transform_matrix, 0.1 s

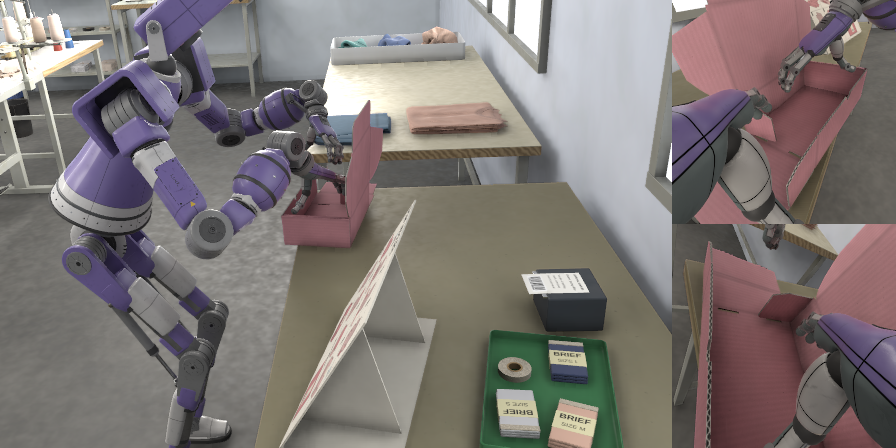R 451 -9 871, 0 0 -100, 67 74 0, 96, tips 15 -36 106, 21 130 107, 4 130 108, -13 131 104. L 415 239 904, -29 -38 -88, -66 74 -11, 96, tips 15 36 106, 21 -130 107, 4 -130 108, -12 -131 104. Base. Camera 627 -1618 1579, -8 90 -43, 100 6 -5
right matrix: -0.738 0.675 -0.003 0.451 0.675 0.738 -0.003 -0.009 0.000 -0.004 -1.000 0.871; gripper: 0.096; thumb: 0.015 -0.036 0.106; index: 0.021 0.130 0.107; middle: 0.004 0.130 0.108; ring: -0.013 0.131 0.104
left matrix: -0.691 -0.664 -0.285 0.415 -0.553 0.740 -0.383 0.239 0.465 -0.107 -0.879 0.904; gripper: 0.096; thumb: 0.015 0.036 0.106; index: 0.021 -0.130 0.107; middle: 0.004 -0.130 0.108; ring: -0.012 -0.131 0.104
base: 0.000 0.000 0.000

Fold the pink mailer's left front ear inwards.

right matrix: -0.708 0.706 -0.003 0.452 0.706 0.708 -0.003 -0.001 0.000 -0.004 -1.000 0.839; thumb: 0.014 -0.037 0.106; middle: 0.004 0.130 0.109; ring: -0.012 0.130 0.104
left thumb: 0.016 0.037 0.107
